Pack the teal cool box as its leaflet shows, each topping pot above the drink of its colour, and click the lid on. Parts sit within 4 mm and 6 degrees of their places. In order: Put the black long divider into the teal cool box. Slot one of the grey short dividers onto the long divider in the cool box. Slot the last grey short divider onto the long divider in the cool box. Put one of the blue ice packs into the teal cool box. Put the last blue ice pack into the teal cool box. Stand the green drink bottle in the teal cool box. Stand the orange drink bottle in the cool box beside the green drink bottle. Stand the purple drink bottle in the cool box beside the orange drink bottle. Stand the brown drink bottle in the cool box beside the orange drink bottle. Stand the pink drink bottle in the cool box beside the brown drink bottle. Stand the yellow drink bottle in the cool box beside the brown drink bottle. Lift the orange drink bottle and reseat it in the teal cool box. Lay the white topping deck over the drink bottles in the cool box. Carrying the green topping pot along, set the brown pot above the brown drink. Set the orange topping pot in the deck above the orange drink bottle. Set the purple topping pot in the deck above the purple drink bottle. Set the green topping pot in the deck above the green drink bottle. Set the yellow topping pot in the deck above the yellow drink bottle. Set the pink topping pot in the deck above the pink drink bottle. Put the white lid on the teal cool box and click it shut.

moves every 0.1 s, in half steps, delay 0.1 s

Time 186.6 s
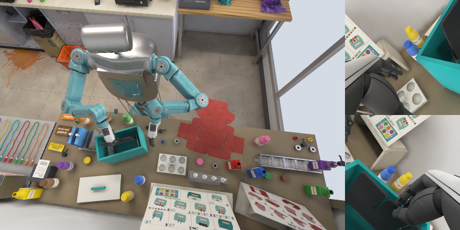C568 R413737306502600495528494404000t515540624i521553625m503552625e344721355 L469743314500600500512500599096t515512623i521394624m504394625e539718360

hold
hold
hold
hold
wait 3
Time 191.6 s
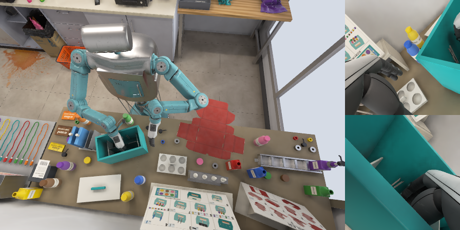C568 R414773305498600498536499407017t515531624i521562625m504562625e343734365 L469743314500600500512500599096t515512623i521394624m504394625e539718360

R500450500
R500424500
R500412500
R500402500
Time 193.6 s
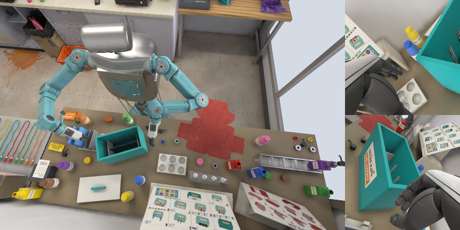C568 R360742311500600499590500456017t515531624i521562625m504562625e307716381 L469743314500600500512500599096t515512623i521394624m504394625e539718360

R488598501500466500500
R496582500499472502500
R500558500499480502500
R500530500
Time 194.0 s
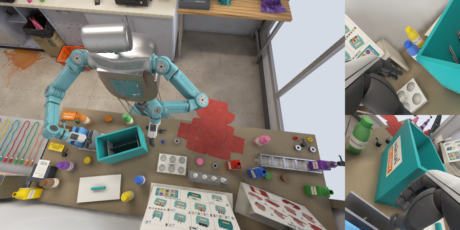C568 R356763312500600500598500483017t515531624i521562625m504562625e311722380 L469743314500600500512500599096t515512623i521394624m504394625e539718360

hold
R500500500
R500500500500500500500
R500500500
R500506500
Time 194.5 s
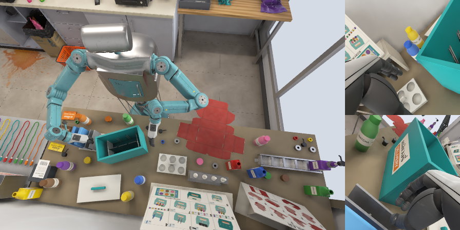C568 R356767312500600500599500487017t515531624i521562625m504562625e313723379 L469743314500600500512500599096t515512623i521394624m504394625e539718360

R500518500
R500528500
R500530500
R500522500
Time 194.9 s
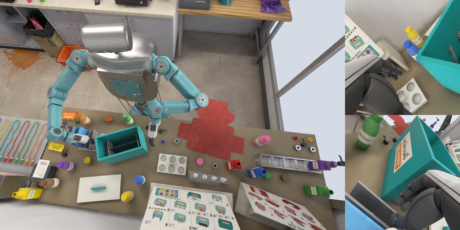C568 R356770312500600500599500487017t515531624i521562625m504562625e313724380 L469743314500600500512500599096t515512623i521394624m504394625e539718360

R500510500
R500502500
hold
hold
Rt500504500i500496500m500495500
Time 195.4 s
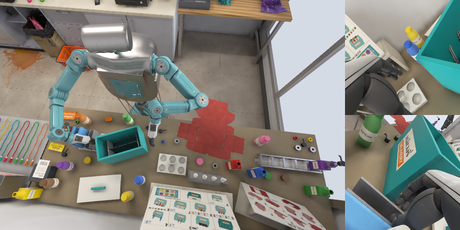C568 R356773312500600500599500487017t515531624i521562625m504562625e314725380 L469743314500600500512500599096t515512623i521394624m504394625e539718360

hold
Ri500496500m500495500
Rt500503500i500496500m500495500
Rt500503500i500496500m500495500
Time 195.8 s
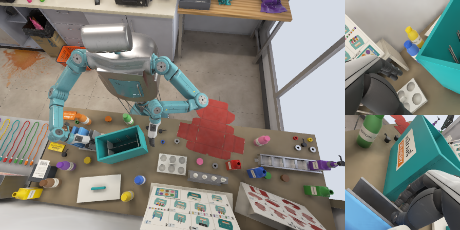C568 R356773312500600500599500487009t515534624i521559625m504558625e314725380 L469743314500600500512500599096t515512623i521394624m504394625e539718360

Rt500503500i500496500m500495500
Rt500503500i500495500m500496500
Rt500499500i500495500m500500499
Rt501506498i500497498m500497498
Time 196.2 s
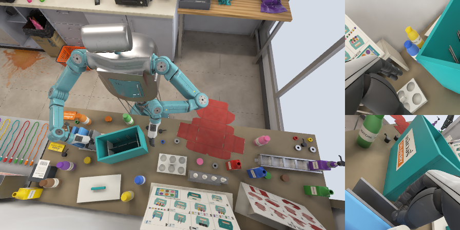C568 R356773312500600500599500487002t515536624i521553626m504553626e314725380 L469743314500600500512500599096t515512623i521394624m504394625e539718360

Rt502520492i499490494m500493496
Rt504532484i499483490m501489494
Rt504533483i499481490m501488494
R500490500
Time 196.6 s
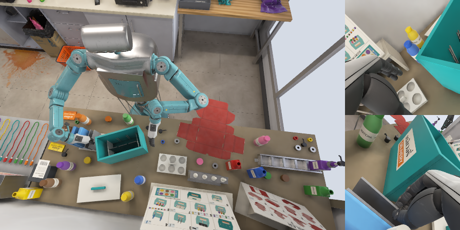C568 R356773312500600500599500487000t515539623i520552624m504552625e314725380 L469743314500600500512500599096t515512623i521394624m504394625e539718360

R500474500t505531484
R500458500i500481490
R500446500m501488493
R500434500
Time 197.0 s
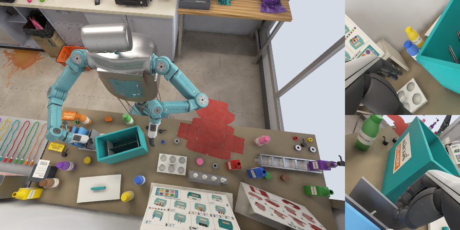C568 R356767312500600500599500487000t515539623i520552624m504552625e313724380 L469743314500600500512500599096t515512623i521394624m504394625e539718360

R500422500
R500410500500498500500e488462485
R500398500
R503390499501498498500
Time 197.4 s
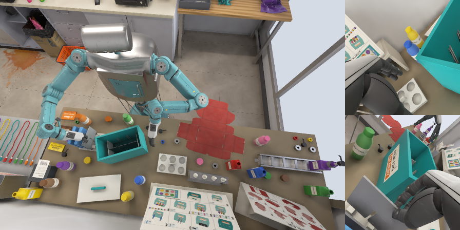C568 R356750312500600499599500488000t515539623i521552624m501551624e311718378 L469743314500600500512500599096t515512623i521394624m504394625e539718360

R504386500
R513386497501498498500
R524388497501496498500
R547408492500496496500t503531484
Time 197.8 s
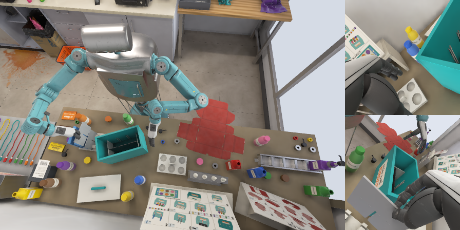C568 R358726312501600500599499489000t515539623i521552624m501551624e310709372 L469743314500600500512500599096t515512623i521394624m504394625e539718360

R575440489
R599470485
R612484483501498498500
R614492483499498497500e559492454
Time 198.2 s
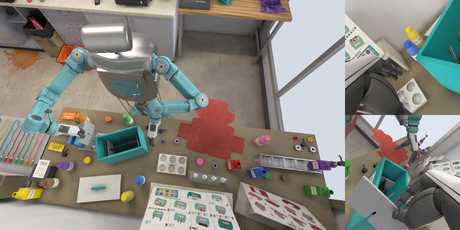C568 R371715309502600500599497490000t515539623i521552624m502551624e318704362 L469743314500600500512500599096t515512623i521394624m504394625e539718360

R614494483499498497500e562492457
R614494483499498497500e568492458
R614496483499498497500e572490460
R612496483499498497500t502531484m504488493
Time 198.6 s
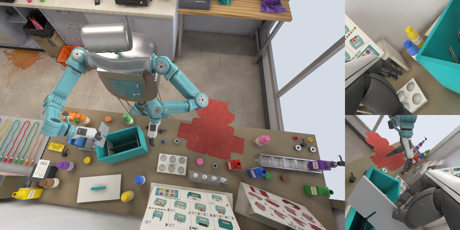C568 R395714306504600500600496492000t515539623i521552624m502551624e331702353 L469743315500600500512500599096t515512623i521394624m504394625e539718360

R609500483499498497500
R592510486
R561524490499498497500
R529526497
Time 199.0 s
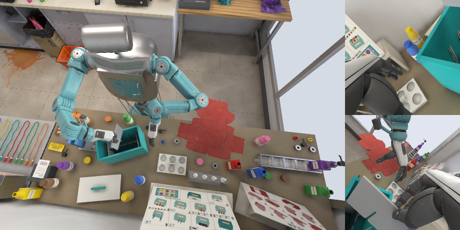C568 R419715302505600500600495493000t515539623i521552624m501551624e347700346 L469743314500600500512500599096t515512623i521394624m504394625e539718360

hold
R500504500
hold
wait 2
R502516501502492501500
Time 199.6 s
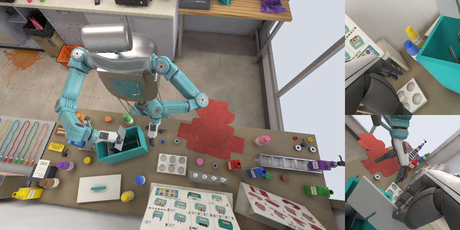C568 R421718302506600500600494494000t515539623i521552624m502551624e349701346 L469743314500600500512500599096t515512623i521394624m504394625e539718360

R506534501503484504500
R506546501503478504500
R506548501502474501500t502531484m504487492
R506548501500470500500
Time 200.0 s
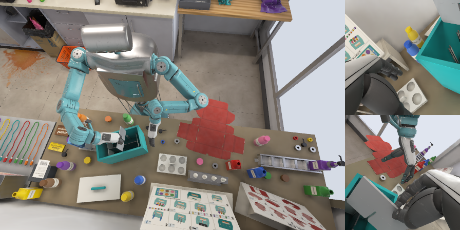C568 R422723302504600502600496504000t515539623i521552624m502551624e352703346 L469743314500600500512500599096t515512623i521394624m504394625e539718360

R508546502500466500500
R507548499500466500500
R506550501500470500500
R504548500499482502500
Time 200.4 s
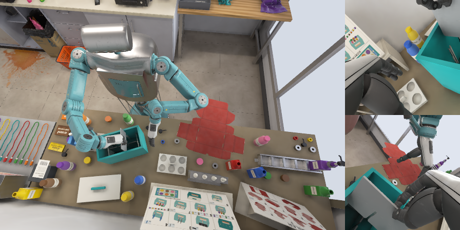C568 R423734302504600503596495527000t515539623i521552624m501551624e358705345 L469743314500600500512500599096t515512623i521394624m504394625e539718360

R502542501
R500526500
R498510499500500500500
hold
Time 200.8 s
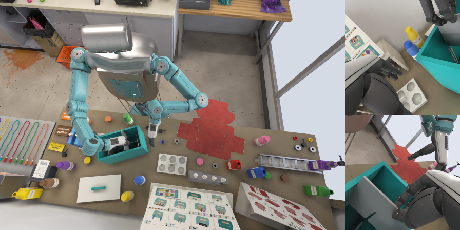C568 R424742302503600503594496534000t515539623i521552624m501551624e361708346 L469743314500600500512500599096t515512623i521394624m504394625e539718360

Rt501531484m504486492
hold
R502502501
R502506501
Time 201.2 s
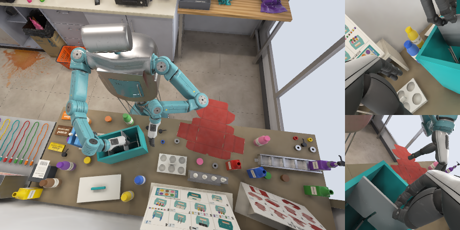C568 R424742302503600503594496534000t515539623i521552624m503551624e361708346 L469743314500600500512500599096t515512623i521394624m504394625e539718360

R502510501500498500500
R500512500
R500514500
R500514500
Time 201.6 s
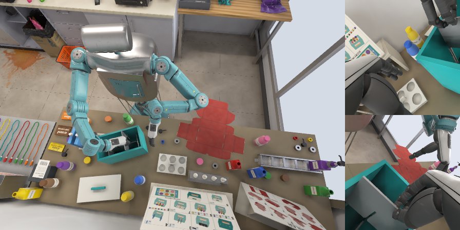C568 R424744302503600503594496535000t515539623i521552624m503551624e362708346 L469743314500600500512500599096t515512623i521394624m504394625e539718360

R500514500
R500514500
R500512500
hold
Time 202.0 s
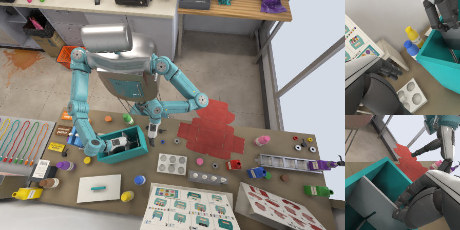C568 R424747302503600503594496535000t515539623i521552624m503551624e362710346 L469743314500600500512500599096t515512623i521394624m504394625e539718360

hold
hold
R500518500
R500540500
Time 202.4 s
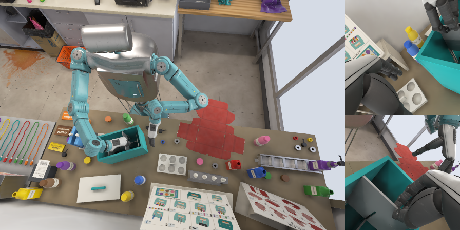C568 R424748302503600503594496535000t515539623i521552624m503551624e362710346 L469743314500600500512500599096t515512623i521394624m504394625e539718360

R500554500
R500556500
R500556500
R500556500499500502500
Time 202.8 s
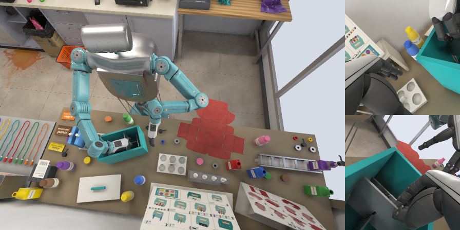C568 R424758302503600503594496535000t515539623i521552624m503551624e363714348 L469743314500600500512500599096t515512623i521394624m504394625e539718360

R502552501498500504500e509510505
R502546501497500505500e507506504
R500536500e506504501
R500528500e506504501
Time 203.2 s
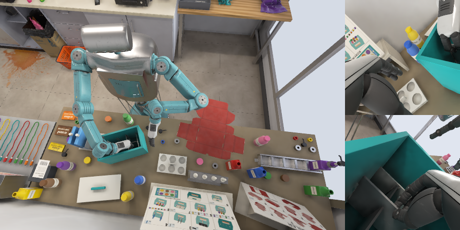C568 R424769302501600502594498535000t515539623i521552624m503551624e365717349 L469743314500600500512500599096t515512623i521394624m504394625e539718360

R500514500
hold
hold
Rt500524489i498485493m502489494
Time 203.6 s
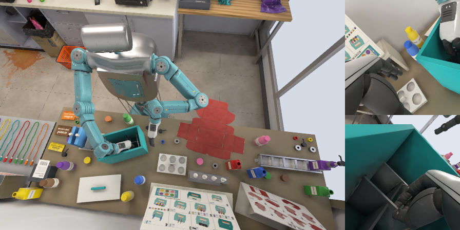C568 R424772302501600502594499535000t515539623i521552624m503551624e366717349 L469743315500600500512500599096t515512623i521394624m504394625e539718360

Rt500509497i499495498m501496498
Rt500499500i501500500m500501500
Rt500499500i502501500
Rt500499500i501502500m500502500
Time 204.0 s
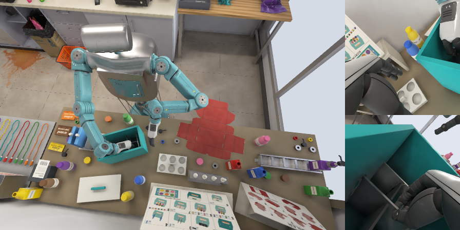C568 R424772302501600502594499535001t515537624i521553624m503552625e366717349 L469743315500600500512500599096t515512623i521394624m504394625e539718360

Rt500499500i501502500m500502500
Rt500495500i501506500m499508500
Rt500493500i500507500m500509500
Rt500496501i500506501
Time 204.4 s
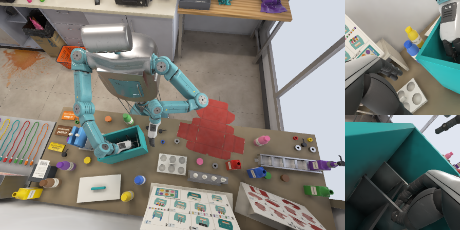C568 R424772302500600502594499535009t515534624i522557624m503557624e366717349 L469743314500600500512500599096t515512623i521394624m504394625e539718360

Rm501503501
Ri500501501
hold
Rm501500500
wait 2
R500478500
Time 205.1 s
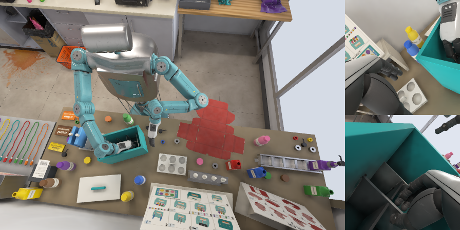C568 R424772302500600502594499535016t515531625i522562626m504562625e366717349 L469743314500600500512500599096t515512623i521394624m504394625e539718360

R500452500
R500426500
R500412500
R500402500
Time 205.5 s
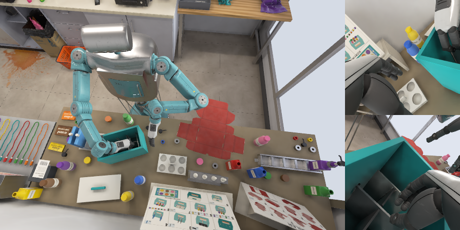C568 R424761302500600502594499535016t515531625i522562626m504562625e364715348 L469743314500600500512500599096t515512623i521394624m504394625e539718360

R497402501
R490400502500506504500e479452487
R478406504497510510500e470452489
R446434509496514512500e445472499
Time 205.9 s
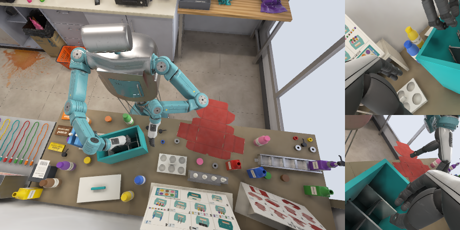C568 R423743302499600501594500534016t515531625i522562626m504562625e360707345 L469743314500600500512500599096t515512623i521394624m504394625e539718360

R416470511495516513500
R397496513495514513500
R393508516496512512500
R393512516499514511500
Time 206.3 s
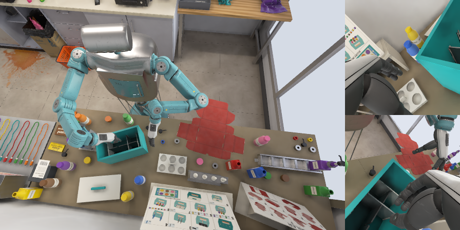C568 R405734305489599498597511523016t515531625i522562626m504562625e346704347 L469743314500600500512500599096t515512623i521394624m504394625e539718360

R394512514498514513500
R394514514498512513500
R394514514500512513500
R393512513500514513500e434492543
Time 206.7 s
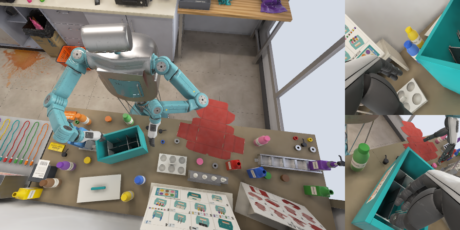C568 R382737308480598498597520513016t515531625i522562626m504562625e329706355 L469743314500600500512500599096t515512623i521394624m504394625e539718360

R394512514498514513500
R396518515498514513500
R403532514500514513500
R426558510500514513500
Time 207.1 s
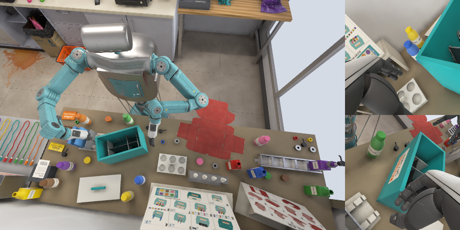C568 R362740311473596499596527504016t515531625i522562626m504562625e316705364 L469743314500600500512500599096t515512623i521394624m504394625e539718360

R451586504501516516500
R472600502501516516500
R486600502500514513500
R495580502500510509500
